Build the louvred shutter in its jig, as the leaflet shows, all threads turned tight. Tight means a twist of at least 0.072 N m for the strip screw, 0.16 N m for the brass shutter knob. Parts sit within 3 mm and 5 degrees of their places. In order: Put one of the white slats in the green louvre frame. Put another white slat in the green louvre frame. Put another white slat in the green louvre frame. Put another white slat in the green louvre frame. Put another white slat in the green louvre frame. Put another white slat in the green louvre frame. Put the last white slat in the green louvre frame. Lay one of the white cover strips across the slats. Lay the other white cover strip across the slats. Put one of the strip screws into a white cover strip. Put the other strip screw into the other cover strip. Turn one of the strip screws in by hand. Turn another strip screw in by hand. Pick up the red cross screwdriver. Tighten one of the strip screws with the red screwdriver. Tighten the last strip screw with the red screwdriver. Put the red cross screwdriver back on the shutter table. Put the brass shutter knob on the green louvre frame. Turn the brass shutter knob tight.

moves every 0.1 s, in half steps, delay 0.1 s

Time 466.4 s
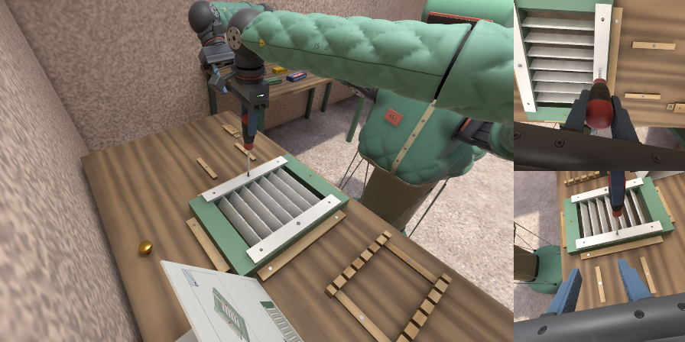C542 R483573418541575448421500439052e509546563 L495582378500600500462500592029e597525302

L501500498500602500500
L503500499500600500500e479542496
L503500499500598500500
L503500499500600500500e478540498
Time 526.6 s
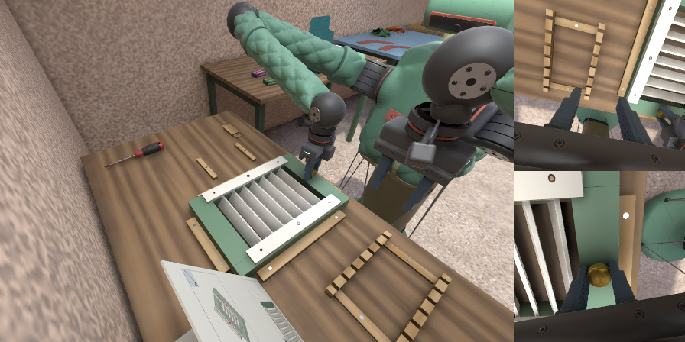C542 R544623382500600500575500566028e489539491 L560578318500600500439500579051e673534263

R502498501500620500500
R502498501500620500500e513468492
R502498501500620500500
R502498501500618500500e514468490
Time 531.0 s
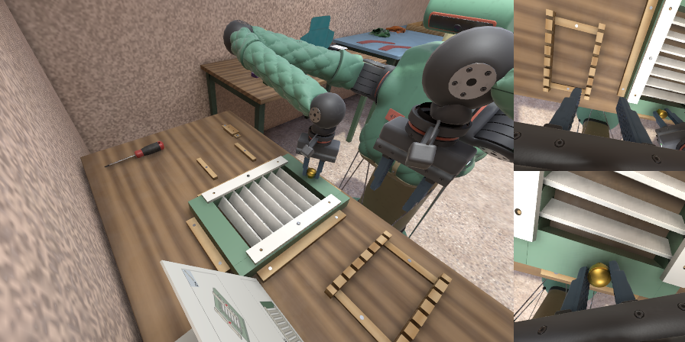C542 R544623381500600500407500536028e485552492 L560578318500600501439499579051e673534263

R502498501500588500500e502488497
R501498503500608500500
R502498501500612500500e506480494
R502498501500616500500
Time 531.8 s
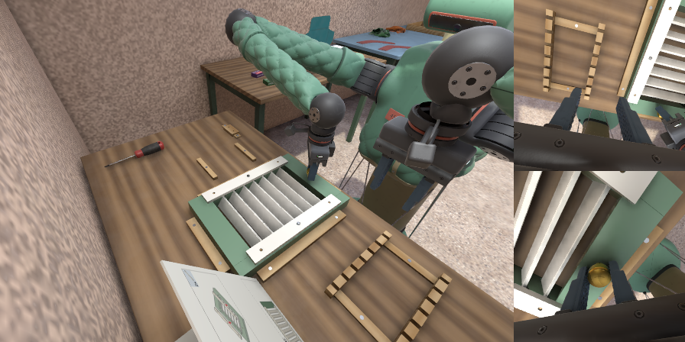C542 R544624382500600500532500595028e488542491 L560578318500600500439500579051e673534263

R502498501502618501500e509474489
R502498501502618501500
R502498501500620500500e510472492
R502498501500618500500
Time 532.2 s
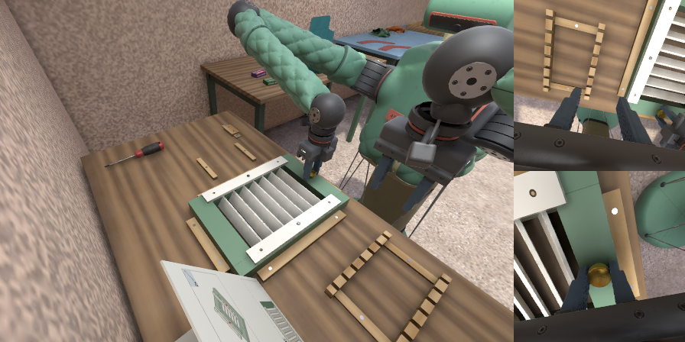C542 R544624382500600501592499539028e490536491 L560578318500600501439500579051e673534263

R502498501500620500500e513470492
R502498501500620500500
R502498501500618500500e515468491
R502498501500618500500
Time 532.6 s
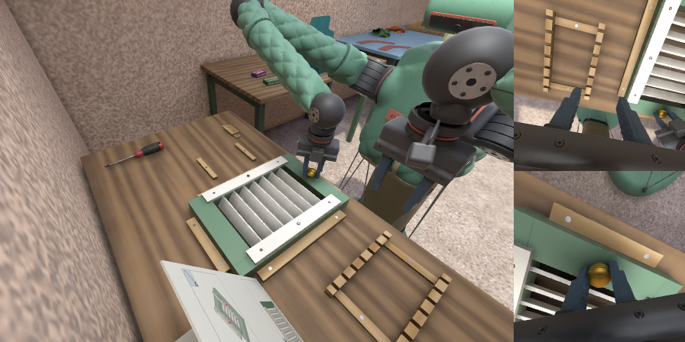C542 R544624382501600501590500457028e494528490 L560578318500600501439500579051e673534263

R502498501499620502500e518464488
R502498501499620502500
R502498501500620500500e521460485
R502498501500620500500
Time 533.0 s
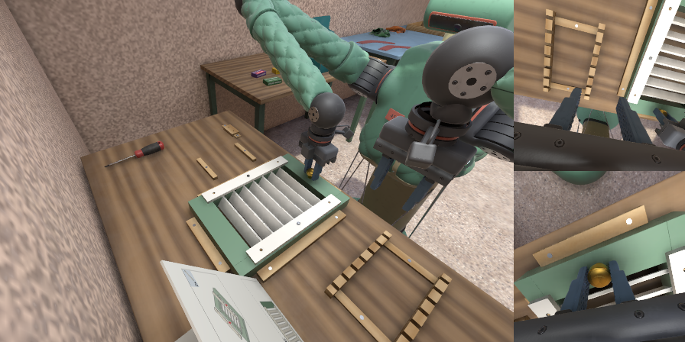C542 R544624382501600500527500404028e498520489 L560578318500600500439500579051e673534263

R502498501502622501500
R502498501502620501500e527456480
R499498502500596500500
R499496502500552500500
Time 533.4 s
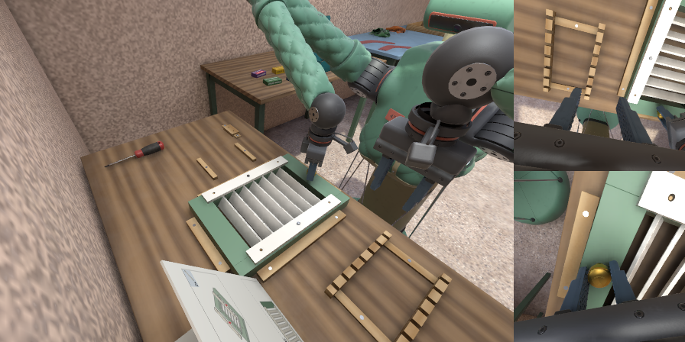C542 R544624381500600500456500410029e503512487 L560578318500600501439500579051e673534263

hold
hold
hold
R501496503500534500500
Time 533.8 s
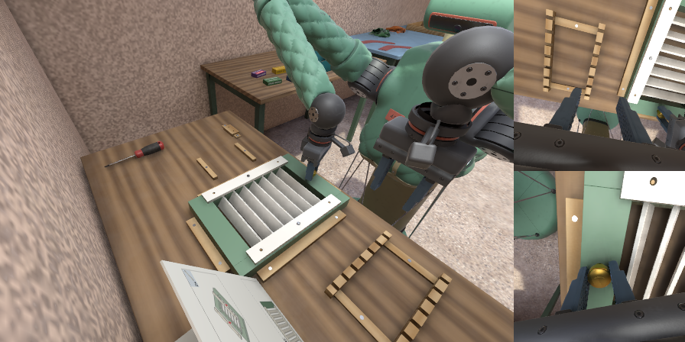C542 R544624381501600500445501417028e504509486 L560578318500600501439500579051e673534263

R501496503500562500500
R501496503499550502500
hold
R501496503500504500500
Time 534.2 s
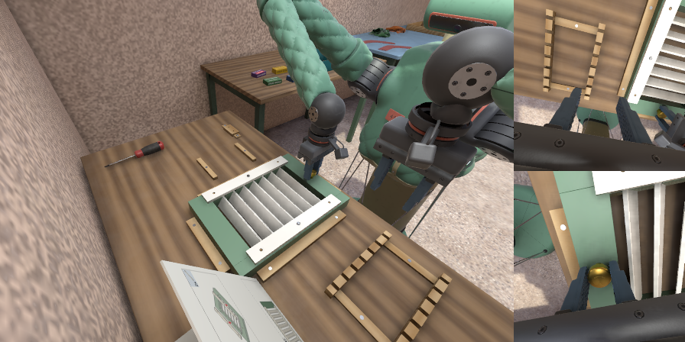C542 R544624381500600500423500436028e507506485 L560578318500600501439499579051e673534263

hold
R501496503500502500510
R501496503500502500508
hold
hold
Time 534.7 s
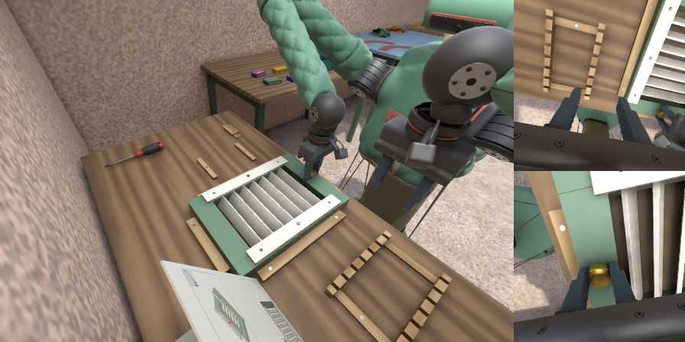C542 R544624381500600500423500437038e507506485 L560578318500600501439500579051e673534263

R501498503500492500500
R501498503500456500500e481526497
R501498503500416500500
R501500503500394500500e463554505
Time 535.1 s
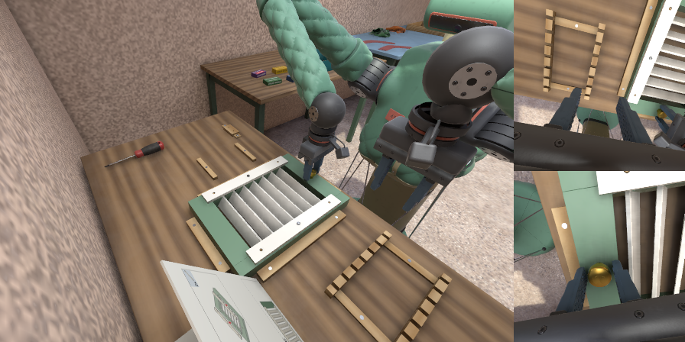C542 R544623381500600500431500428036e506507486 L560578318500600501439499579051e673534263

R501500503498390499500
R502498501498388499500e468554505
R501498503500390500500
R501498503500390500500
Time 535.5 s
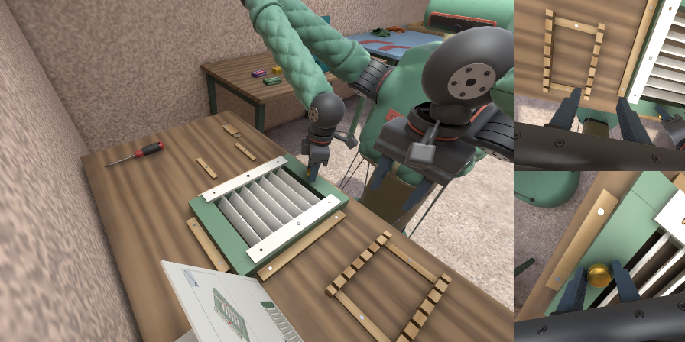C542 R544624381501600500502500400036e499517488 L560578318500600501439500579051e673534263

R501498503500398500464e476546501
R501498503500434500500
hold
hold
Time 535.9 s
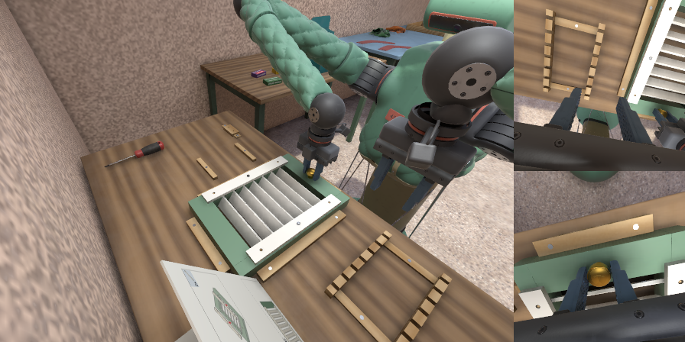C542 R544624382500600501564500423029e496524489 L560578318500600501439500579051e673534263

R502498501498508499500
R502498501498544499500
R502498501500584500500e513474487
R503498502500610500500
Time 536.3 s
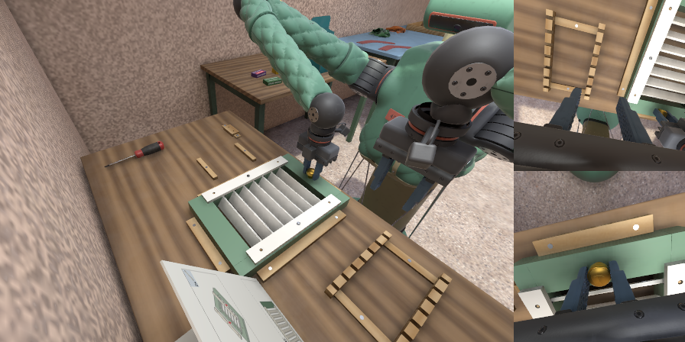C542 R544624381501600500550500414029e497522489 L560578318500600500439500579051e673534263

R503498502500608500500
R503498502500572500500e513478487
hold
hold
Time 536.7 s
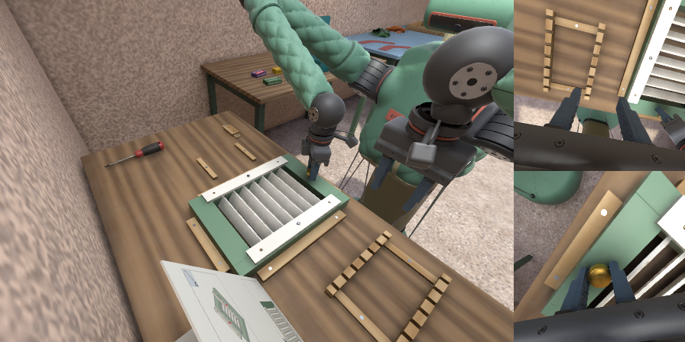C542 R544624382501600500493500400029e500516488 L560578318500600501439499579051e673534263

hold
R499498502500502500522
hold
hold
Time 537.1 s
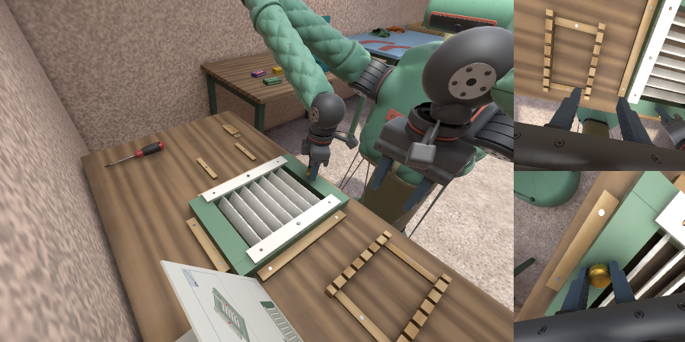C542 R544624382501600500492500400028e500516488 L560578318500600501439500579051e673534263

hold
hold
R501496503
R501476503
R501440503
